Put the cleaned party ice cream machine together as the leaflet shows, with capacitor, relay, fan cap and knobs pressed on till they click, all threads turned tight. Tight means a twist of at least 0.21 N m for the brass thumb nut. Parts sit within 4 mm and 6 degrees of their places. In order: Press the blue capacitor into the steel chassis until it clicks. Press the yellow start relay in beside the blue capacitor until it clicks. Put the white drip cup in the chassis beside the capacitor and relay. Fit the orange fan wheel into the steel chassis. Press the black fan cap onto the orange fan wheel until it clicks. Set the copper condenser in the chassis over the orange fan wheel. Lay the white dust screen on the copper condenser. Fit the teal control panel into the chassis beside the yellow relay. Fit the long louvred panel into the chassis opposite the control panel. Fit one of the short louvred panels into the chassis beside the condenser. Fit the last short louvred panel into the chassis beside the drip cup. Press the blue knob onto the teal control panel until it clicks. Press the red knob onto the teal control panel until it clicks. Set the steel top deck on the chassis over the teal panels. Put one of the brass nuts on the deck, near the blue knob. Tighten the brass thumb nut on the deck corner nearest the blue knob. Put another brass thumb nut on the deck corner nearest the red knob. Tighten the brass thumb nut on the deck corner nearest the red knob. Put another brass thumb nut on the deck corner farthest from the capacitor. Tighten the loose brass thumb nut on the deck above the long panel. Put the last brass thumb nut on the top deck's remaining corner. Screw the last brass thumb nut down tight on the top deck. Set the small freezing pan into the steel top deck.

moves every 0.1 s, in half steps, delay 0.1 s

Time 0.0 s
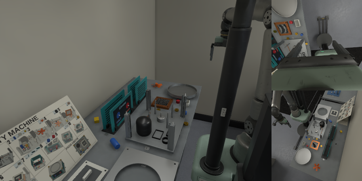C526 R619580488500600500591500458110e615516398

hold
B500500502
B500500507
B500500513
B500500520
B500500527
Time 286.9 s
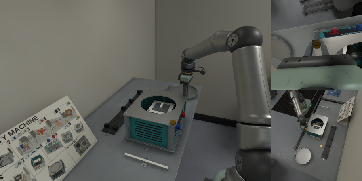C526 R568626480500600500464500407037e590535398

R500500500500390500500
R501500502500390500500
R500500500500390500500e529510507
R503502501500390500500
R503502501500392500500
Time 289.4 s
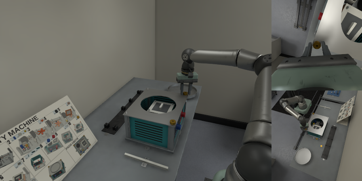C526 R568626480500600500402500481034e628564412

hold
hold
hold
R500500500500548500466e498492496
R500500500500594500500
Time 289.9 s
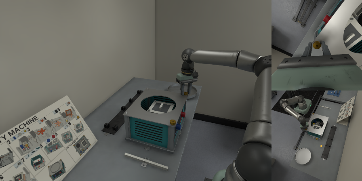C526 R568626480500600500403500477034e628564412

R500500500500608500500
R500500500500610500500e483470489
R500500500500610500500
R502500499500610500500
R502500499500610500500e477470487
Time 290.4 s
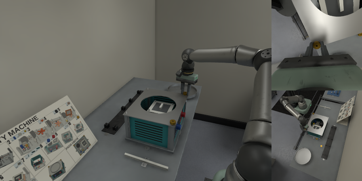C526 R568626480500600500431500572025e624557409

R502500499499608498500
R502500499499608498500e474472489
R502500499499610498500
R502500499500610500500e471474488
R502500499500610500500
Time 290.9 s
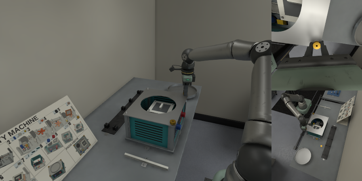C526 R568626480500600500539500592025e615547405

R502500499499610498500
R502500499499610498500e471478493
R502500499500610500500
R502500499498610501500
R501500497498610501500e469484492
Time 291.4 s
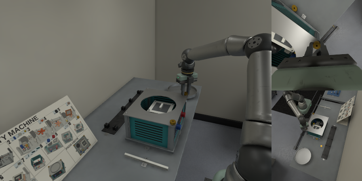C526 R568626480500600500599500511025e606541402

R501500497500610500500
R501500497500610500500e471486493
R501500497500610500500
R501500497500608500500
R499500498500608500500e473490496
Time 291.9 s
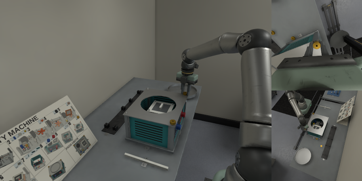C526 R568626480500600501558500419025e597537399

R499500498498610501500
R499500498500610500500
R500500500500610500500e473494496
R500500500500602500500
R500500500500562500500
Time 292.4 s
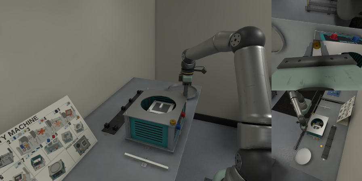C526 R568626480500600500460500408025e590535398

hold
R500500500500502500500
hold
R500500500500492500510
R500500500500452500509
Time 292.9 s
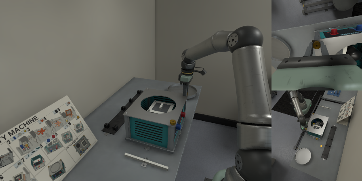C526 R568626480500600500452500412025e590535398

R500500500500410500500e525506505
R500500500500392500500
R500500500500388500500
R500500500500388500500e531512508
R500500500500388500500
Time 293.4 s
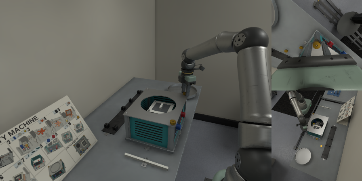C526 R568626480500600500548500412034e597537399

R500500500500388500500
R497500499500388500500e532514510
R501500502500388500500
R503500501500388500500
R499500498500390500500e532520510
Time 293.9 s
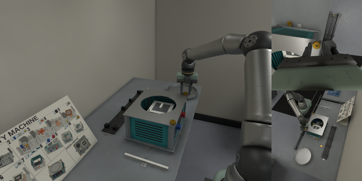C526 R568626480500600500600500502034e605540401

R500500500500388500500
R503502501500388500500e533522512
R497500499500388500500
R500500500500388500500e531526511
R500500500500388500500
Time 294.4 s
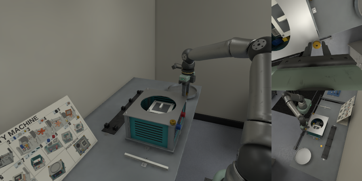C526 R568626480500600500545500589034e614547405

R500502500500390500500e531528511
R500500500500390500500
R500500500500388500500e527532513
R500500500502388499500
R500502500500388500500e524532512
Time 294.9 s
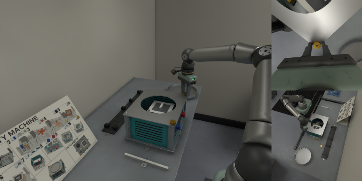C526 R568626480500600500452500588034e621553407

R500500500500388500500
R501500502500388500500e523534513
R499500498500388500500
R498502501500388500500
R500500500500396500500e515532512
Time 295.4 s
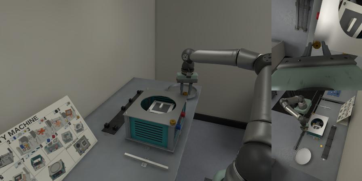C526 R568626480500600500401500488034e627563411

R500500500500438500500
R500502500500480500500
hold
hold
R500500500500548500466
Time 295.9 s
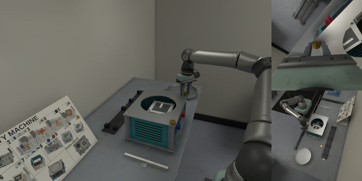C526 R568626480500600500408500461034e629566412

R500500500500594500500
R500498500500608500500e485472490
R500498500500610500500
R500498500500610500500
R500498500500610500500e480470488
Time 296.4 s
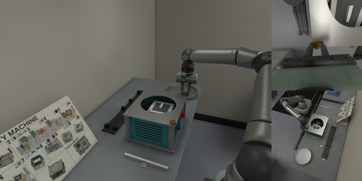C526 R568626480500600500417500555025e624558409

R500498500500610500500
R500498500500610500500
R500498500500610500500e476470488
R500498500500608500500
R500498500500610500500e472474490
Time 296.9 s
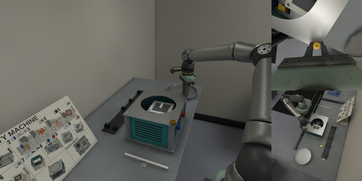C526 R568626480500600500507500600025e617549406

R500498500499610498500
R500498500499608498500
R500498500500610500500e472476490
R500498500500610500500
R500498500500608500500
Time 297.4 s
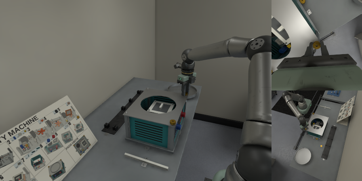C526 R568626480500600500586500552025e611544403

R500498500500610500500e470482491
R500498500500610500500
R500498500500610500500
R500498500500610500500e471488493
R500498500500610500500
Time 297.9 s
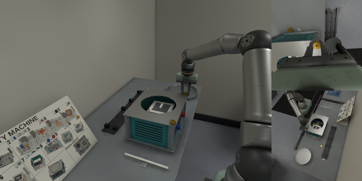C526 R568627480500600500587500451025e602539401

R500498500500610500500
R500498500500612500500e474490493
R500498500500614500500
R500498500500612500500
R500500500500604500500e477492494
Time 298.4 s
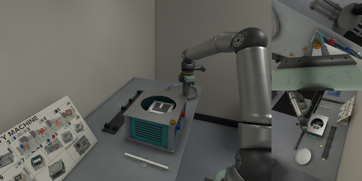C526 R568626480500600500490500401027e592536399

R500500500500564500500
R502500499500524500500
hold
hold
R500500500500502500512
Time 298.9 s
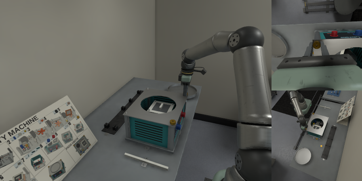C526 R568626480500600500463500407026e591535398

hold
hold
hold
R500498500
R500490500
R500482500
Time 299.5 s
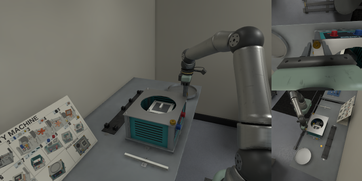C526 R568626480500600500462500408038e591535398

R500478500
R500480500
R500488500
R500496500
hold
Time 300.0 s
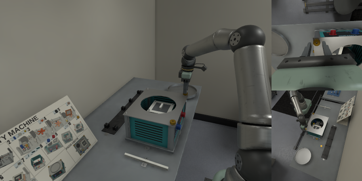C526 R568621480500600500462500408038e590534397

hold
R500494500500490500505
R500488500499478498500
R502480499500462496500
R500476500500446496500
R500474500500434496500e514500497
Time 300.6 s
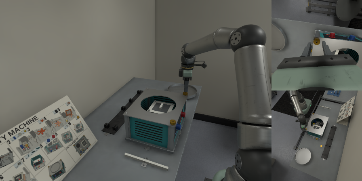C526 R568617480502600500489500401040e591533396

R503478501500430496500e517500498
R503482501500428496500e512498496
R501484502502428495500e511496494
R501486502502428495500e512496493
R501490502502426495500e514496493
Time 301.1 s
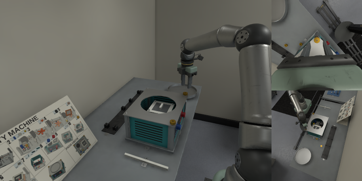C526 R569612480506600504556500417043e595533395

R499494503503428496500e515496490
R499496503504428498500
R499498503505428497500
R498500501505428497500e525500491
R498506501504426500500
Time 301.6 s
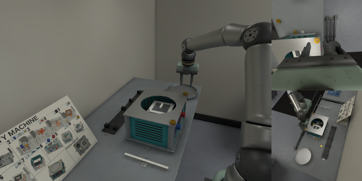C526 R568611480503599512596500473043e600532392

R499510503504428500500
R496516502504432500500
R496518500504440500500
R500518500503456501500
R500514500503474501500e522510504
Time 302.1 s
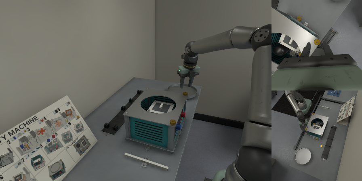C526 R568615481496599515596500528043e606533392

R500508500503488501500e514506501
R500502500500496500500
hold
hold
hold
B500494500
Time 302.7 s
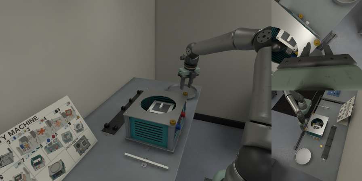C526 R568616481494599515593500537043e608535393

B500484500
B501472500
B501462500
B500453500
B501446500
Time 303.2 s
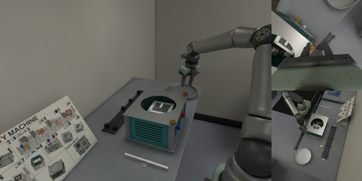C526 R574616493494599515593500537043e615535408

B502441500
B501437500
B501435500
B501436500
B501439500
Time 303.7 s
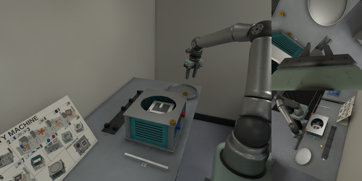C526 R588616525494599515593500537043e630535440

B502444500
B501450500
B500458500
B501467500
B501478501
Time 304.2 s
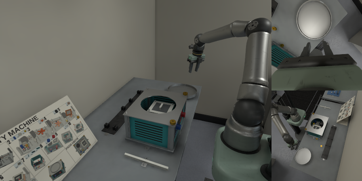C526 R600616550494599515593500537043e641535463

B500489501
hold
hold
hold
R500500500
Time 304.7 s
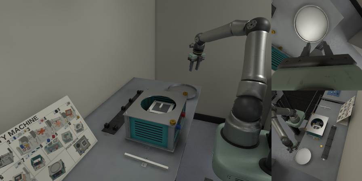C526 R601616554494599515593500537043e642535466

hold
hold
R487508493500492500500
R470516482500480500500
R448526471503462501500
R432534461504446503500
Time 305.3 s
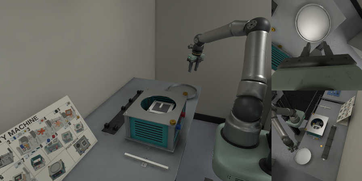C526 R598618552493599515590500544043e642535466

R423538457504436503500e514514513
R425538456505430504500e518524522
R428538459503428505500e520530530
R431536459501428506500e518536538
R433534459501428506500e515542542
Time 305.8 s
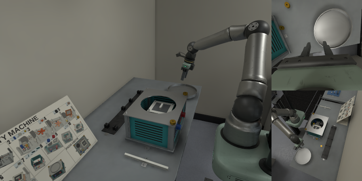C526 R576629539480598509542500591043e646541473

R436532459501428506500e510546545
R437532461500428504500e504552550
R437534458500428504500
R437534458498428505500
R436534457498428505500
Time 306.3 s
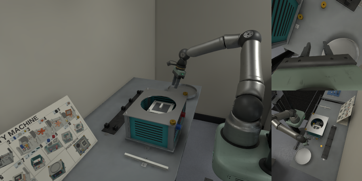C526 R559638527475596493473500596043e645555486

R434536456498428505500
R430538453496428505500e454566554
R427540452496432505500e441568551
R428542454497438504500e434558542
R447540460498454501500e443544530
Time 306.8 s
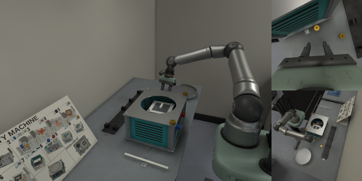C526 R540649514482595474418500558043e631572500

R467538472498474501500
R485528485498490501500
R494518492500498500500
hold
R500502500
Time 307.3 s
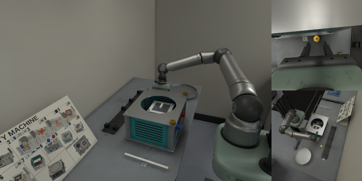C526 R533657509487595470409500542043e625577503

hold
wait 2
R499506498
R498514496
R498528492
R496538488
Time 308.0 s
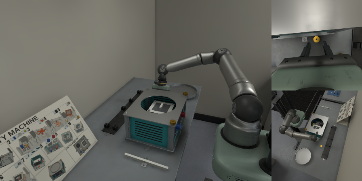C526 R533658508486595470409500542043e625578503

R493540488
R493536488
R496526493499500503500
R498514496
R501506497500500500500
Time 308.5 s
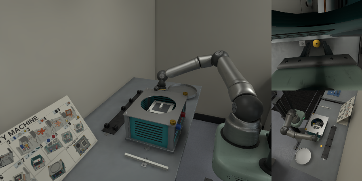C526 R532668505485594470409499542043e623582504

hold
R500500500
hold
R500500500500500500460
R500500500500500500460
R500500500500500500465
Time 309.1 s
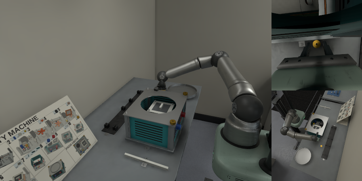C526 R532669505486594470409500542035e623582504

hold
R500498500
R502488504
R505472509
R507448514e512482493
R507428517e515474490
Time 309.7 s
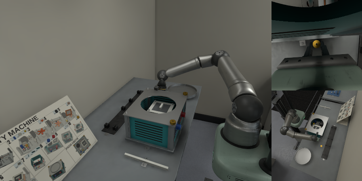C526 R532664506486594470409500542027e625579503

R504410512e514462484
R502396504e507452478
R500384500e505446475
R498376501e500448475
R492380497e492454477
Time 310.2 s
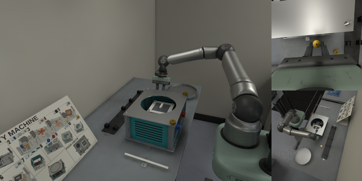C526 R533636508486594471409499542027e627566497

R478392496e476462481
R438426490e439480492
R406464484e411498502
R417500488e423510504
R451520492e454514506
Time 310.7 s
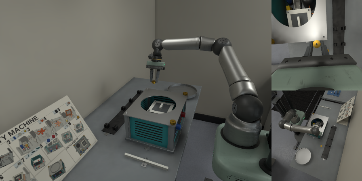C526 R518615506486594470409500542027e611562495

R478524498e483512507
R493520499e496508505
Re501504502
hold
hold
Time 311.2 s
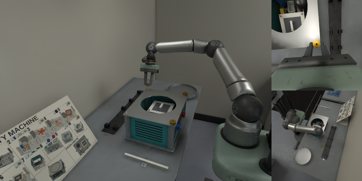C526 R514620505486594470409500542027e609564496

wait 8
R500506500
R501512502502500499500
R501516502
R500514500
R500508500
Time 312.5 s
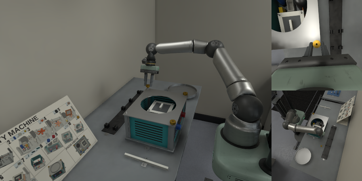C526 R514622505486595471409500542027e609564496

hold
hold
R500504500
R499508498
R499508498
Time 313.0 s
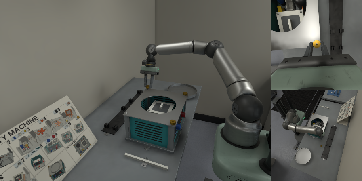C526 R514624505486595471409500542027e609565496

hold
hold
R500502500499500498515
hold
hold
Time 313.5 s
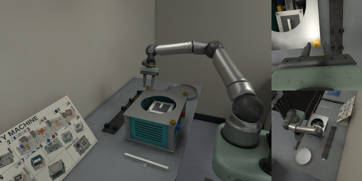C526 R514625505487595471409500542042e608565497

hold
R499500498506476499500
R499498498519434497500
R497498499526408498500e458506497
R499500498529400498500
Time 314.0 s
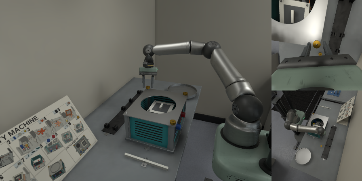C526 R514624505497597477401499510042e605565496

R502504499528398506500
R499504498526398511500e515502503
R501502502520400512500
R500502500508400507500
R500500500501422502500e502522512
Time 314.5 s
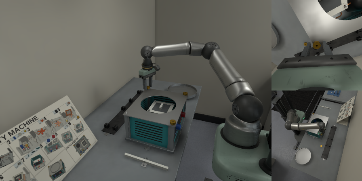C526 R514625505500600500436500423042e604566497

R500502500500464500500
R500500500500492500500
hold
hold
R500500500500500500460
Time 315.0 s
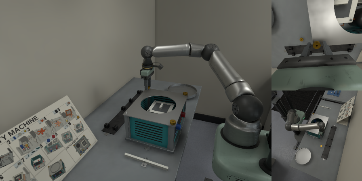C526 R514625505500600500458500409042e604569498

R500500500500500500460
R500500500500500500472
hold
R499500498500526500500
R499500498500572500500e500482491
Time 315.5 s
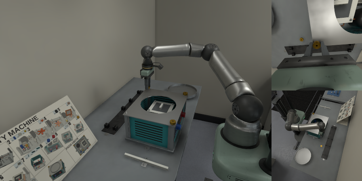C526 R514625505500600500451500413027e604568498

R499500498500602500500
R500500500500608500500
R500500500500610500500e497470481
R500500500500612500500
R500500500500612500500
